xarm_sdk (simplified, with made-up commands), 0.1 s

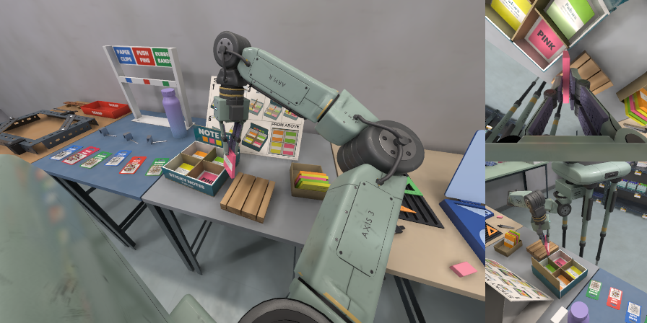R 529 317 156, -18 -4 -98, 85 -52 -13, 10. Base. Camera 225 50 442, 62 45 -64, 58 -81 0
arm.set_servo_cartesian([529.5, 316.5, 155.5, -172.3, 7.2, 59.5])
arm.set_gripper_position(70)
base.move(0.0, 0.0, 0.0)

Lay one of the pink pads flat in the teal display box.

arm.set_servo_cartesian([498.7, 356.0, 153.5, -168.5, 3.9, 82.3])
arm.set_gripper_position(52)
